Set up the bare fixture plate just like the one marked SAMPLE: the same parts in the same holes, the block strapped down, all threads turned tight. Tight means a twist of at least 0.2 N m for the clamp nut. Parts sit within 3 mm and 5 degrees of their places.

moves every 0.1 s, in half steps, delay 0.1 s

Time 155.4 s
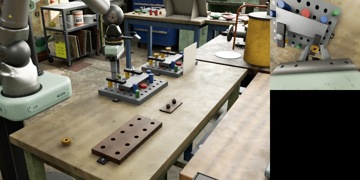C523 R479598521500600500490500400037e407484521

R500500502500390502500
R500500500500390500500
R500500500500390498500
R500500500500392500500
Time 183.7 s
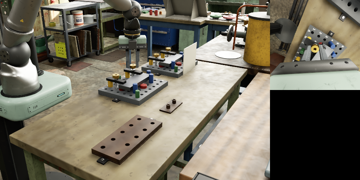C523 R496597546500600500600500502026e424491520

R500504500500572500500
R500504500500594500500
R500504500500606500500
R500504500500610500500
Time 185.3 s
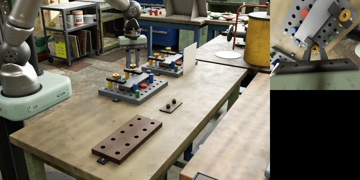C523 R496597546500600500400500494026e421489537

R502502500500610500500
R502502500500610500500
R502502500500608500500
R502502500500600500500
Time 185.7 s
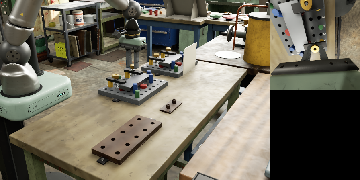C523 R496597546500600500429500570026e421489541

R502502500500582500500
R502502500500548500500
R502502500500516500500
hold
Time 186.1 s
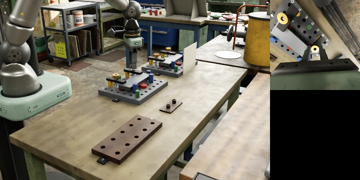C523 R496597546500600500471500596026e421489544

hold
R502502500500500500511
hold
hold
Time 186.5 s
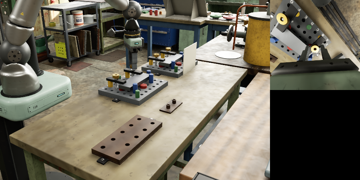C523 R496598546500600500472500596037e421489544

hold
R500500500500480500500
R500500500500446500500
R500500498500418500500
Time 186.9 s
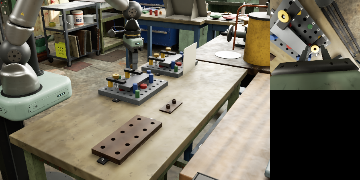C523 R496598546500600500461500592037e421489544

R500500500500402500500
R500500500500394500500
R500500500500392500500
R500500500500390500500
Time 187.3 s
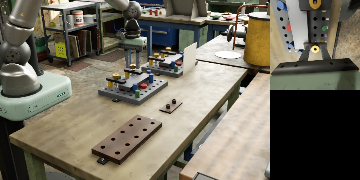C523 R496598546500600500408500539037e421489541

R500500500500390500500
R500500500500392500500
R500500500500392500500
R500500500500390502500
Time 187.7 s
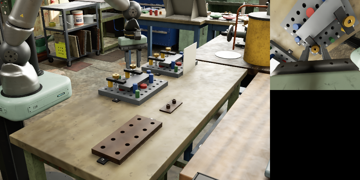C523 R496598546500600500409500458037e422489536

R498500500500390502500
R500500500500392500500
R500500500500392500500
R500500500500390500500
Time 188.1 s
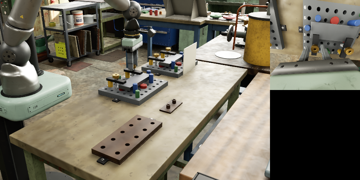C523 R496598546500600500471500404037e422489532

R500500500500390500500
R500500500500392500500
R500502500500392500500
R500500500500390500500e507506470
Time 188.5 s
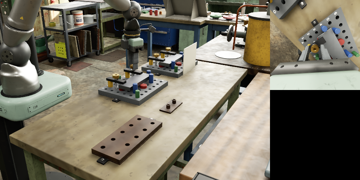C523 R496598546500600500552500414037e423489528

R500500500500390500500
R500500500500392500500
R500500502500392500500
R500500500500390500500
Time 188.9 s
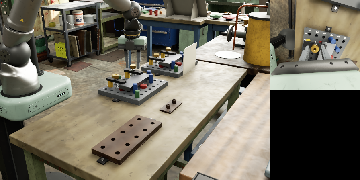C523 R496598546500600500598500481037e424490522

R500500498500390500500
R500500500500392500500
R500500500500392500500
R500500500500392500500
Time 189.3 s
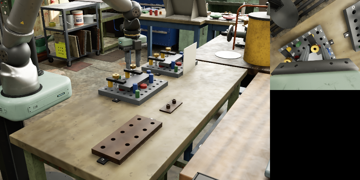C523 R496598546500600500579500561037e425492515

R500500500500392500500
R500500500500398500500
R500500500500408500500
R500502500500434500500
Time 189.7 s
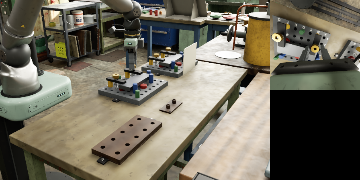C523 R496598546500600500512500599037e427495508

R500502500500470500500
R500500500500494500463
hold
hold
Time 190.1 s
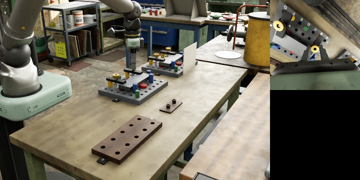C523 R496598546500600500490500599026e428497505

hold
R500500500500520500500
R500500500500552500500
R500500500500580500500
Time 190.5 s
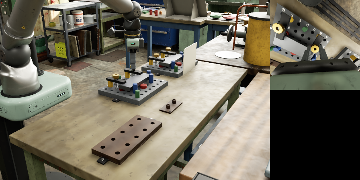C523 R496598546500600500502500600026e428496506

R500500500500598500500
R500500500500606500500
R500500500500610500500
R500500500500610500500
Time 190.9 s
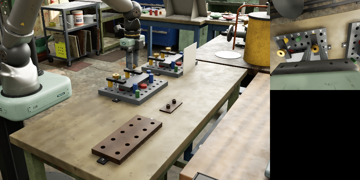C523 R496598546500600500570500571026e426493513

R500500500500608500500
R500500500500608500500
R500500500500610500500
R500500500500610500500
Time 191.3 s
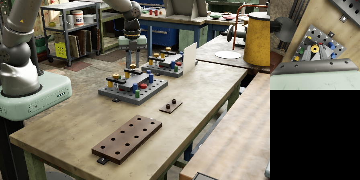C523 R496598546500600500600500495026e424491520

R502500500500608500500
R502500500500608500500
R502500500500608500500
R502500500500610500500
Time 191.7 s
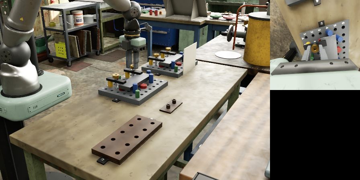C523 R496598546500600500563500423026e423490525

R502500500500610500500
R502500500500608500500
R502500500500608500500
R502500500500610500500
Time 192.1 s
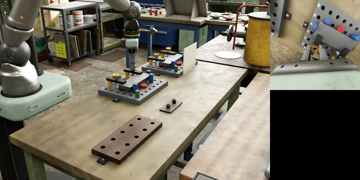C523 R496598546500600500485500401026e422489530

R502500500500610500500
R502500498500610500500
R502500498500608500500
R502500498500608500500
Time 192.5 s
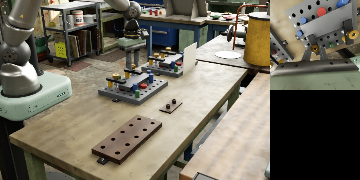C523 R496598546500600500416500446026e422489535

R502500498500610500500
R502500498500610500500
R502500498500610500500
R500500498500610500500
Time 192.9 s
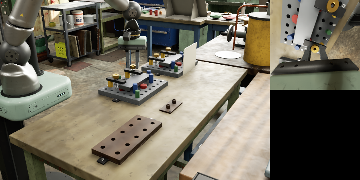C523 R496598546500600500404500526026e421489539

R500500498500608500500
R500500498500602500500
R500500498500592500500
R500500498500566500500
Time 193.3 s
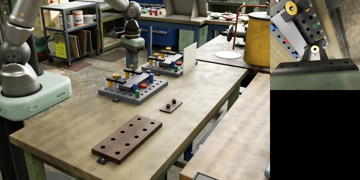C523 R496598546500600500452500588026e421489543

R500500498500530500500
hold
hold
R500500498500500500511
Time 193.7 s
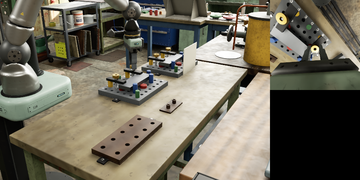C523 R496598546500600500472500596026e421489544

hold
hold
hold
R500500502500492500500
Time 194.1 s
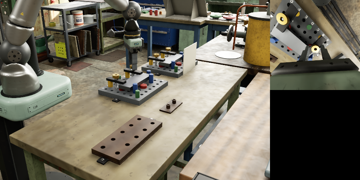C523 R496598546500600500472500596037e421489544

R500500502500464500500
R500500500500432500500
R500500500500408500500
R500500500500396500500
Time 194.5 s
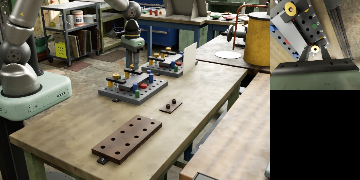C523 R496598546500600500439500579037e421489543

R500500500498392500500
R500500500500392500500
R500500500500392500500
R500500500500392500500
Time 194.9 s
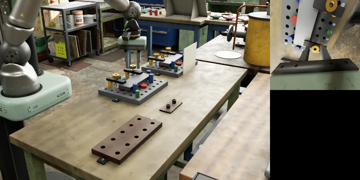C523 R496598546500600500400500509037e421489539

R500500502500392500500
R500500500500390500500
R500500500500390502500
R500500500500390502500
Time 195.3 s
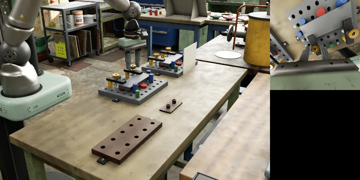C523 R496598546500600500427500432037e422489535

R500502500500390500500
R500500500500392498500
R500500500500392500500
R500500500500390500500
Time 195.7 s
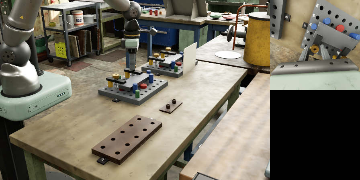C523 R496598546500600500502500400037e422489531

R500500498500390500500
R500500500500392500500
R500500500500392500500
R500500500500390500500
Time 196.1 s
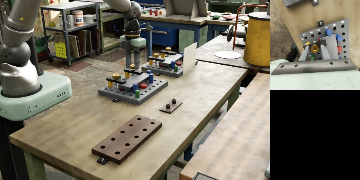C523 R496598546500600500576500435037e423490526

R500500500500390500500
R500500500500392500500
R500500500500392500500e507508468
R500500500500392500500
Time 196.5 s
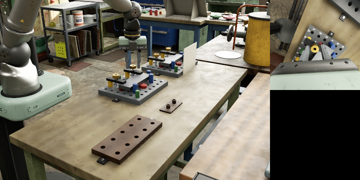C523 R496598546500600500599500513037e424491520

R500500500500392500500
R500500500500390500500
R500502500500392500500
R500500500500394500500
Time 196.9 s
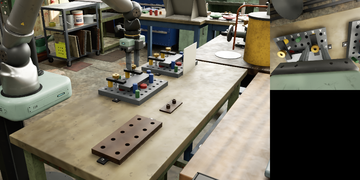C523 R496598546500600500557501582037e426493513

R500500500500402500500
R500500500502418500500
R500500500502452500500
R500500500500486500463
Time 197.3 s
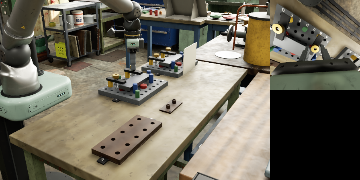C523 R496598546500600500493500600037e428496506

hold
hold
hold
R500500500500506500500
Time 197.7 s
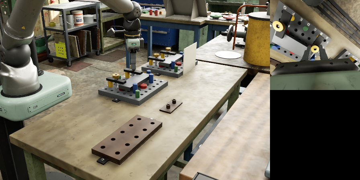C523 R496598546500600500490500600026e428497505

R500500500500534500500
R500500500500568500500
R500500500500592500500
R500500500500604500500
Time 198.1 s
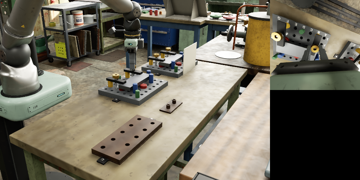C523 R496598546500600500526500597026e427495508

R500500500500608500500
R500500500500608500500
R500500500500608500500
R500500500500610500500
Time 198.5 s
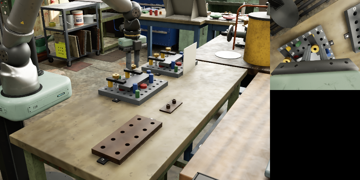C523 R496598546500600500589500546026e425492516

R500500500500610500500
R500500500500608500500
R502500500500608500500
R502500500500608500500
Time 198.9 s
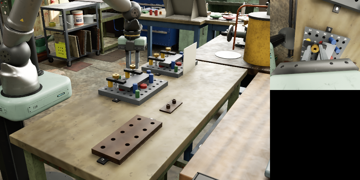C523 R496598546500600500594500465026e424490522

R502500500500610500500
R502500500500610500500
R502500500500610500500
R502502500500608500500
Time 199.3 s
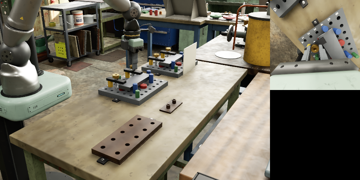C523 R496598546500600500536500407026e423489527

R502502500500608500500
R502502500500610500500
R502502500500610500500
R502502498500608500500
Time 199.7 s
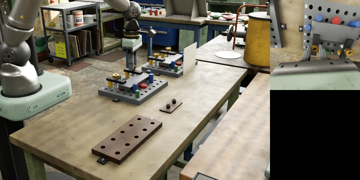C523 R496598546500600500454500411026e422489532

R502502498500608500500
R502502498500610500500
R502502498500610500500
R502502498500610500500
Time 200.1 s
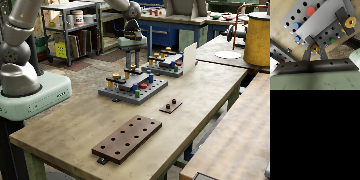C523 R496598546500600500403500475026e422489536

R502502498500608500500
R502502498500608500500
R500502498500610500500
R500502498500608500500
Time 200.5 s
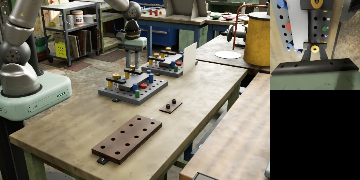C523 R496598546500600500416500555026e421489540

R500502498500598500500
R500502498500582500500
R500502498500548500500
hold
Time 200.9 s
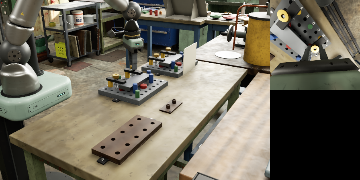C523 R496598546501600500469500595026e421489544

hold
R500502498500500502511
hold
R500500500
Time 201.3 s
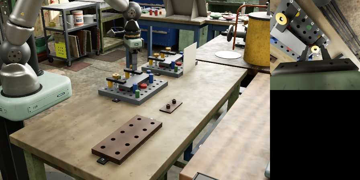C523 R496599546500600500472500596037e421489545

hold
R500500502500494500500
R500500502500464500500
R500500500500432498500
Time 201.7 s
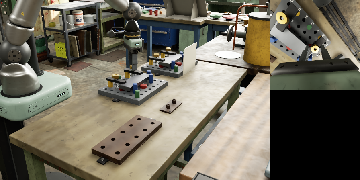C523 R496599546500600500466500594037e421489544

R500500498500408498500
R500500500498396500500
R500500500500392500500
R500500500500392500500
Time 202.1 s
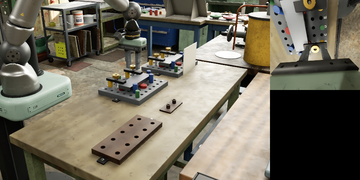C523 R496598546500600500413500549037e421489541

R500500498500392500500
R500500500500390502500
R500500500500390500500
R500500500500392500500
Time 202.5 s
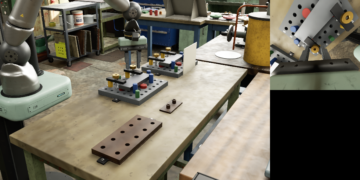C523 R496598546500600500405500467037e422489537

R500500500500392500500
R500500500500390500500
R500500500500390500500
R500500500500390500500
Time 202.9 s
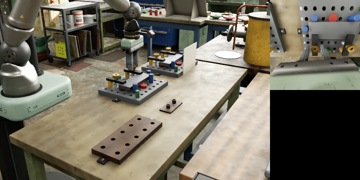C523 R496598546500600500461500408037e422489533

R500502500500390500500
R500500500500392500500
R500500500500392500500
R500500500500392500500
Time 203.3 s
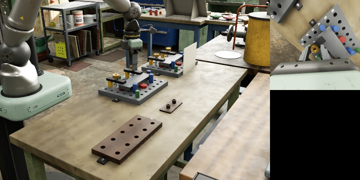C523 R496598546500600500543500409037e423489528

R500500500498392500500
R500500500498390500500
R500500500500390500500
R500500500500392500500e507508466
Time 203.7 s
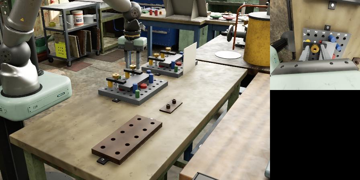C523 R496598546500600500596500471037e424490524

R500500500500392500500
R500500500500390500500
R500500500500392500500
R500500500500392500500
